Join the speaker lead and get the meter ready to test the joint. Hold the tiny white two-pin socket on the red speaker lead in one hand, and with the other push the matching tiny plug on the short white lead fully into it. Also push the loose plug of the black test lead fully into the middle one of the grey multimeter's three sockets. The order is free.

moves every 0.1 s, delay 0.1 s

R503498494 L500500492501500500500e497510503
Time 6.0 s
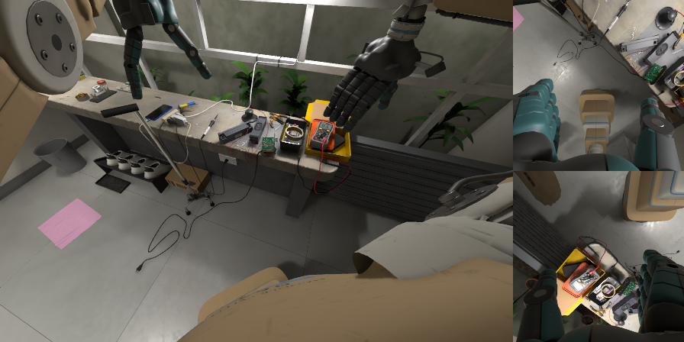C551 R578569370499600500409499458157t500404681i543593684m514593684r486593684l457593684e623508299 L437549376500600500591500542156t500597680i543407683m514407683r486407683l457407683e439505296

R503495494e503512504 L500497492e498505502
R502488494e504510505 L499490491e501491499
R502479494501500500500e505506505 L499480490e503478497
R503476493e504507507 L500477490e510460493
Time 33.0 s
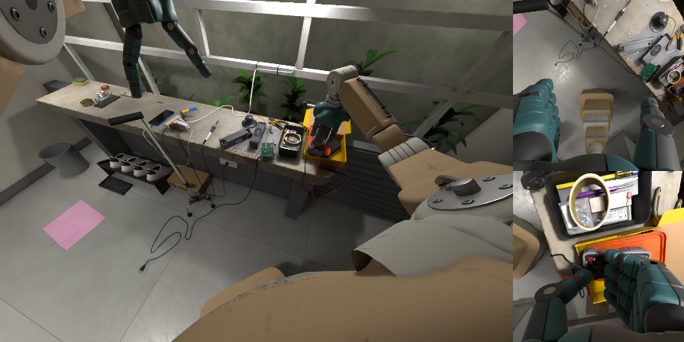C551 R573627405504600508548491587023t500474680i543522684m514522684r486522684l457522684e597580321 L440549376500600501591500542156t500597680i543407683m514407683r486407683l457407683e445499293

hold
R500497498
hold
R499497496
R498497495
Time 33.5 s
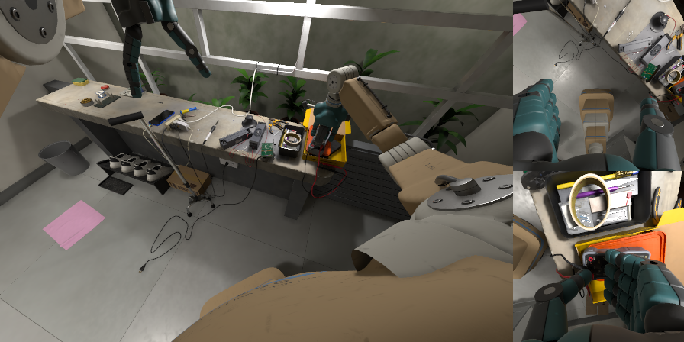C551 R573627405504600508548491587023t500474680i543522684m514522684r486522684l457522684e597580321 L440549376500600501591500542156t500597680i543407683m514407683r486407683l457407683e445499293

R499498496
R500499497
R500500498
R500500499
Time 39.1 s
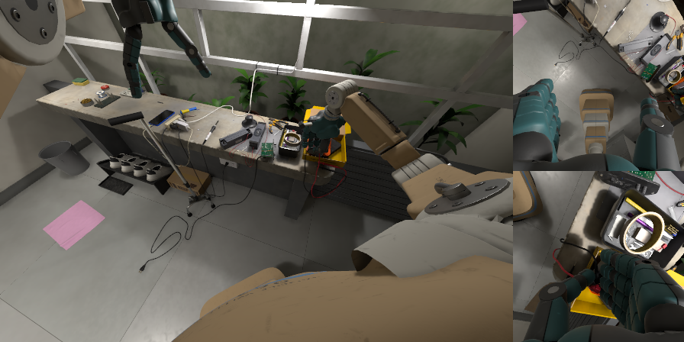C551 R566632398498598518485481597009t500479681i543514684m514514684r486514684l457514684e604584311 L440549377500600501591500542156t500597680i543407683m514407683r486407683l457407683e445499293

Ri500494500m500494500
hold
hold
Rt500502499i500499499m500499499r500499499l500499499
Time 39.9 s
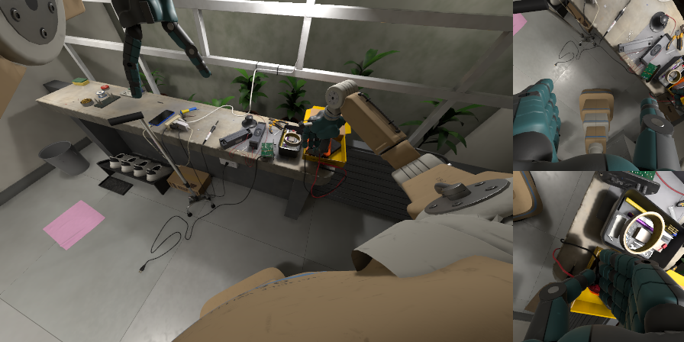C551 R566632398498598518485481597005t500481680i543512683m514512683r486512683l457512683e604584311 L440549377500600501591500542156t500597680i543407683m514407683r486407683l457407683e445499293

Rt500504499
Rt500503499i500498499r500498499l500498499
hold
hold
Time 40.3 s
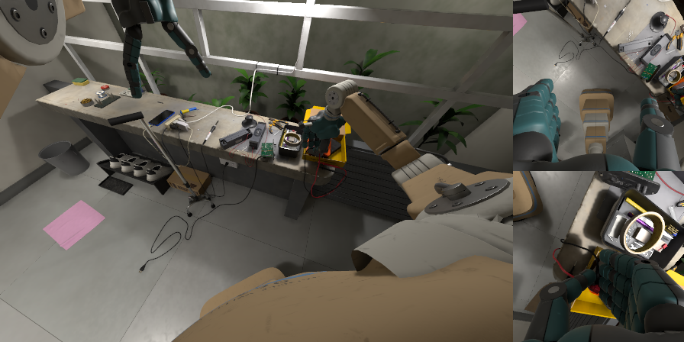C551 R566632398498598518485482597005t500481680i543512683m514512683r486512683l457512683e604584311 L440549376500600501591500542156t500597680i543407683m514407683r486407683l457407683e445499293

hold
hold
R500496499
R500495500
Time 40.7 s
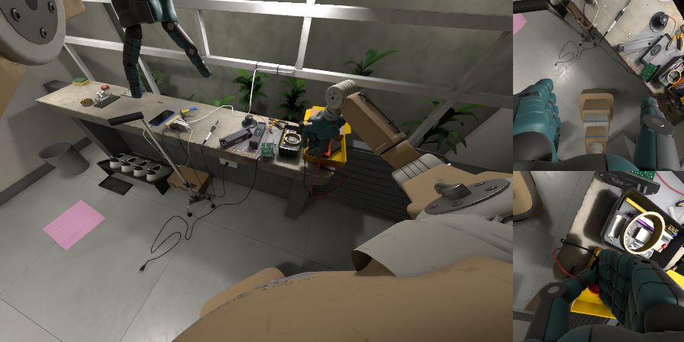C551 R566632398498598518485482597005t500481680i543512683m514512683r486512683l457512683e604584311 L440549377500600501591500542156t500597680i543407683m514407683r486407683l457407683e445499293

R499493500
R499493500
R500493502499503500500
R501495503498506501500
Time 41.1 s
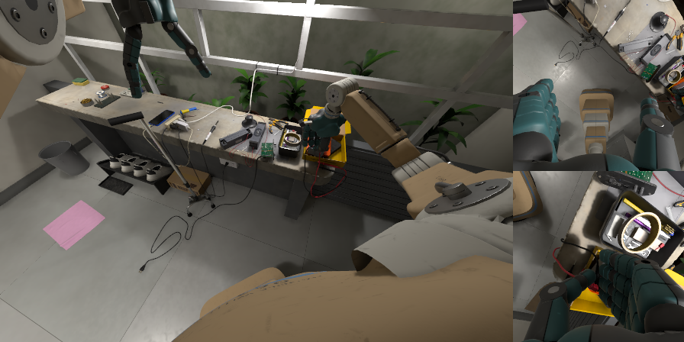C551 R566630398498598518485482597005t500481680i543512683m514512683r486512683l457512683e604584312 L440549376500600501591500542156t500597680i543407683m514407683r486407683l457407683e445499293

R501496504498508502500
R502498504498509502500t500503499i500499500r500499500l500499500
R502497504498508502500t500501499
R501497502499505501500t500502499
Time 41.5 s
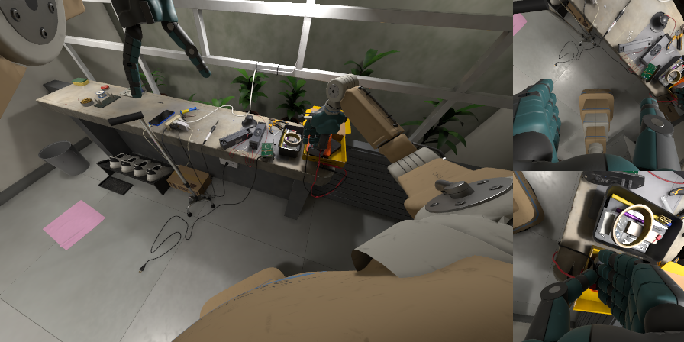C551 R567630401497599515498485599000t500484679i543510683m514510683r486510683l457510683e602583315 L440549377500600501591500542156t500597680i543407683m514407683r486407683l457407683e445499293

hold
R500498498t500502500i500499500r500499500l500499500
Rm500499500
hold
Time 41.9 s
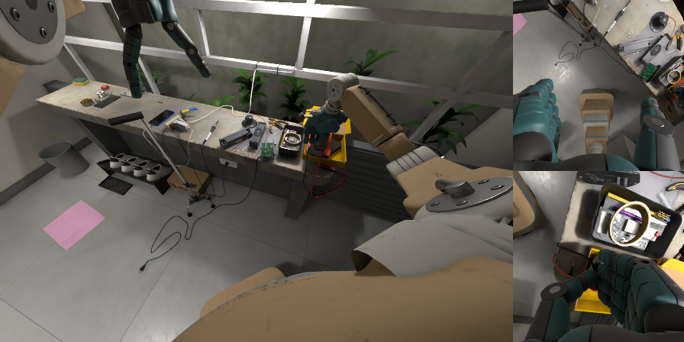C551 R567630401497599514500486599000t500486678i543510683m514510683r486510683l457510683e601582316 L440549376500600501591500542156t500597680i543407683m514407683r486407683l457407683e445499293

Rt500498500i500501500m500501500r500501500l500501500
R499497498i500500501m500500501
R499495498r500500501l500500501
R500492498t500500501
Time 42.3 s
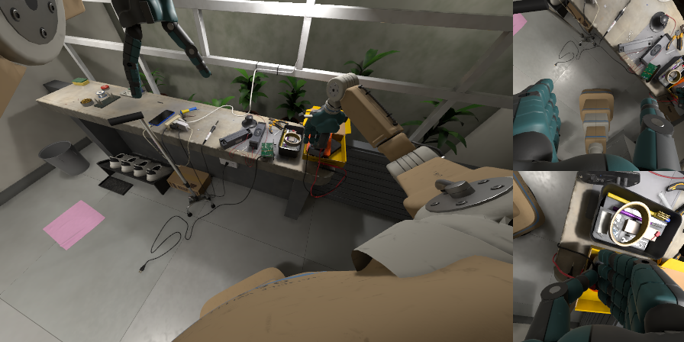C551 R567629401497599514500486599000t500485678i543510683m514510683r486510683l457510683e602582316 L440549377500600501591500542156t500597680i543407683m514407683r486407683l457407683e445499293

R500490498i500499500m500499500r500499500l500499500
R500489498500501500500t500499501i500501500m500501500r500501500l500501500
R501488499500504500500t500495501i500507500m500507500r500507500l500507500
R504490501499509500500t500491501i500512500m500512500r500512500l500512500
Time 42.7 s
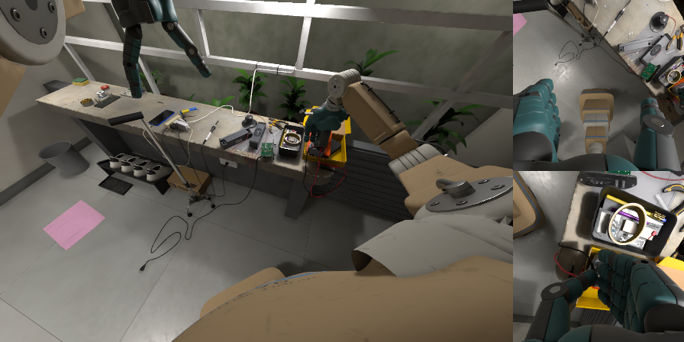C551 R567626401497599514502486599000t500484679i543510683m514510683r486510683l457510683e602581316 L440549376500600501591500542156t500597680i543407683m514407683r486407683l457407683e445499293

R507493503498514500500t500490501i500511500m500511500r500511500l500511500
R509496505498516500500
R509496505499517499500
R509495505499517499500t500498500
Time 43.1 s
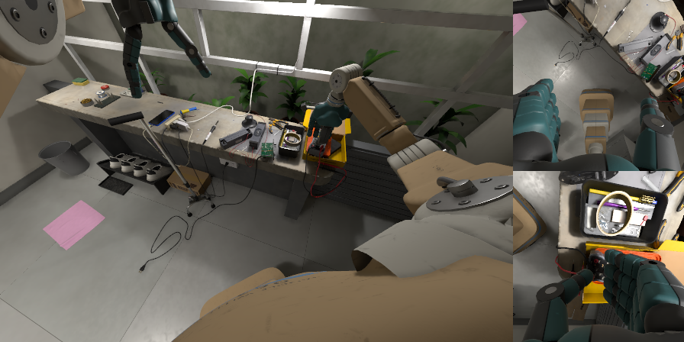C551 R571624403499599512522489597021t500475680i543522683m514522683r486522683l457522683e601579319 L440549377500600501591500542156t500597680i543407683m514407683r486407683l457407683e445499293

R508495504499517500500
R507496504499515500500
R506497502499511499500
R503497500500506499500
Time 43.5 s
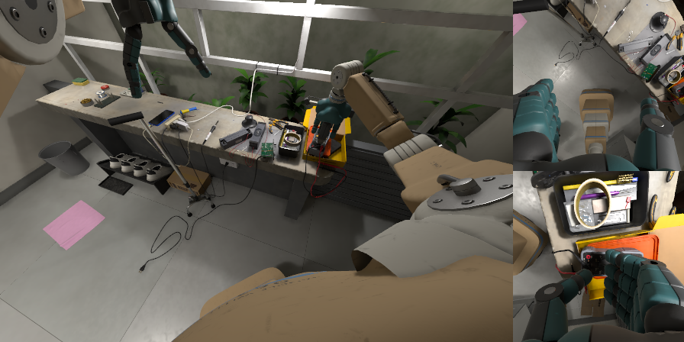C551 R574623405502600509544491589022t500474680i543522683m514522683r486522683l457522683e599577321 L440549377500600501591500542156t500597680i543407683m514407683r486407683l457407683e445499293

hold
R500497499
R500497499500500500500
hold
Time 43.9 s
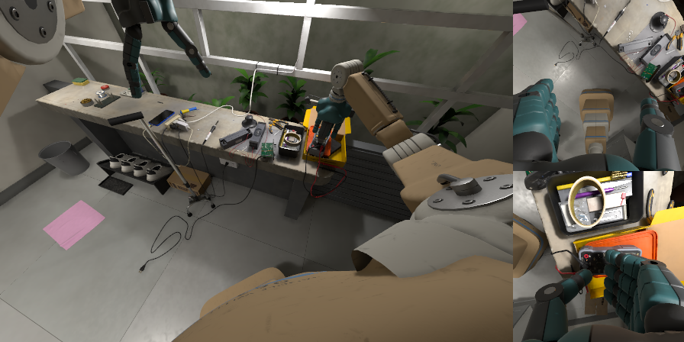C551 R575623406503600509547491588022t500474680i543522683m514522683r486522683l457522683e598577322 L440549376500600501591500542156t500597680i543407683m514407683r486407683l457407683e445499293

hold
R499500498
R498502497
R497505496
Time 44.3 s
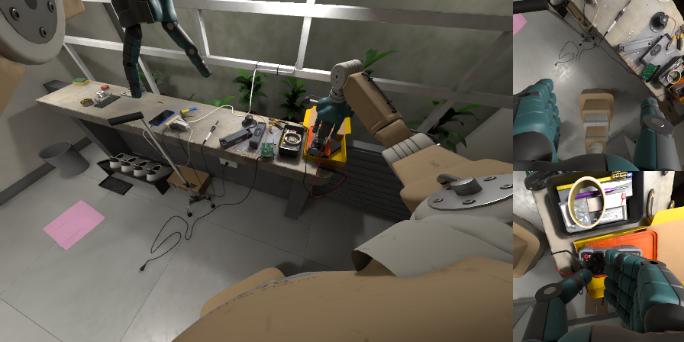C551 R574624406503600509547491588022t500474680i543522683m514522683r486522683l457522683e598577322 L440549376500600501591500542156t500597680i543407683m514407683r486407683l457407683e445499293

R497506496500499500500
R498505497
R499503498
R500501499
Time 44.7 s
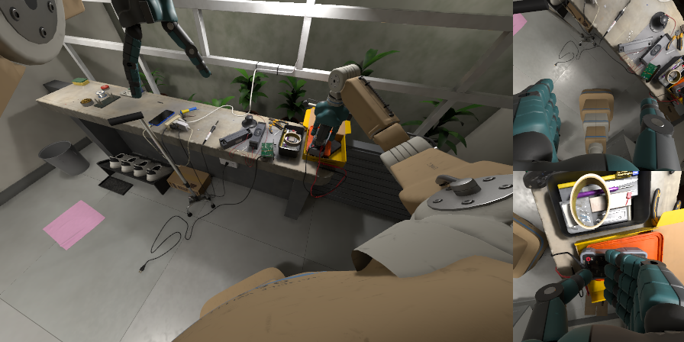C551 R574627405503600508546491588022t500474680i543522683m514522683r486522683l457522683e598579321 L440549376500600501591500542156t500597680i543407683m514407683r486407683l457407683e445499293

R500500499
hold
hold
hold
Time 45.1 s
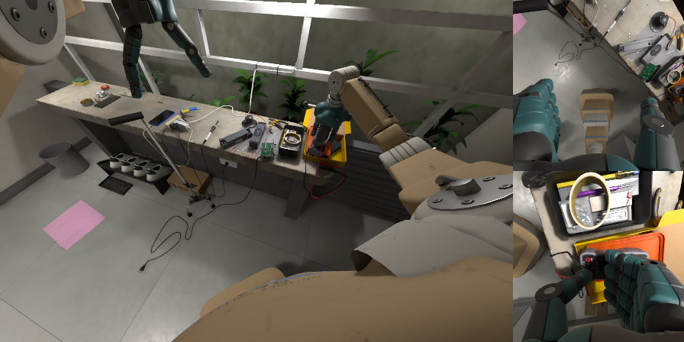C551 R574627405503600508546491588023t500474680i543522683m514522683r486522683l457522683e597579321 L440549377500600501591500542156t500597680i543407683m514407683r486407683l457407683e445499293

hold
R500498499
R500499500
R501499501
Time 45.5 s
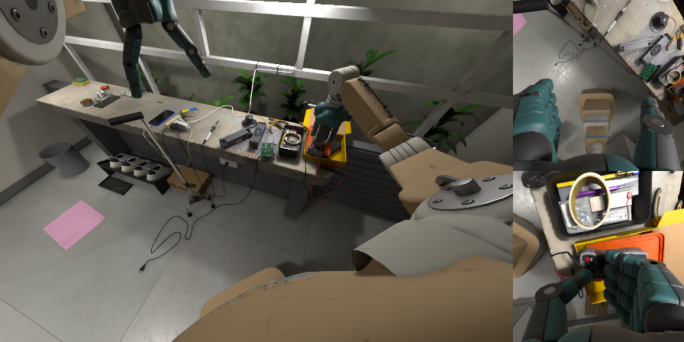C551 R574627405503600508546491588023t500474680i543522683m514522683r486522683l457522683e597579321 L440549376500600501591500542156t500597680i543407683m514407683r486407683l457407683e445499293

R501500501
hold
R500501500
hold
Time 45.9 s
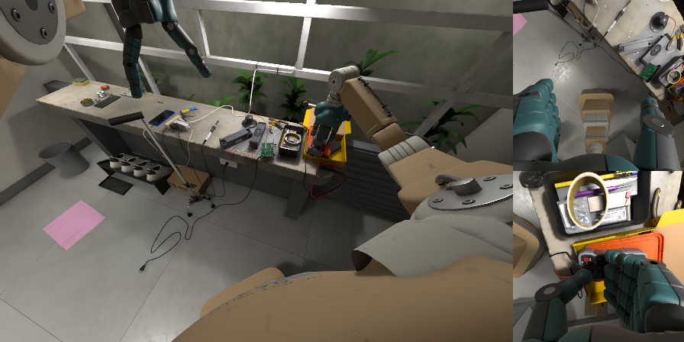C551 R574628406503600508546492588023t500474680i543522683m514522683r486522683l457522683e597579322 L440549377500600501591500542156t500597680i543407683m514407683r486407683l457407683e445499293

hold
hold
hold
R500496498
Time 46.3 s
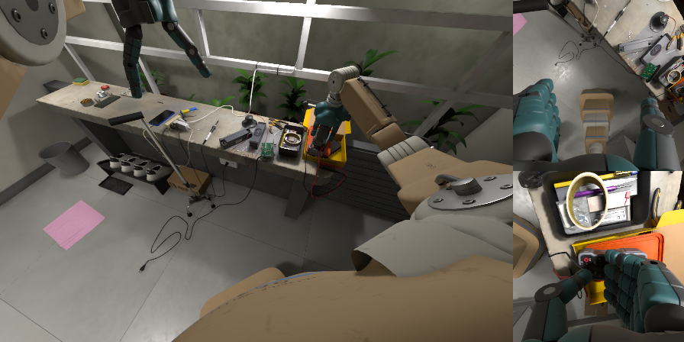C551 R574628407503600508546492588023t500474680i543522683m514522683r486522683l457522683e596579322 L440550377500600501591500542156t500597680i543407683m514407683r486407683l457407683e445499293

R500492498t500501500
R500489497
R499488497
hold
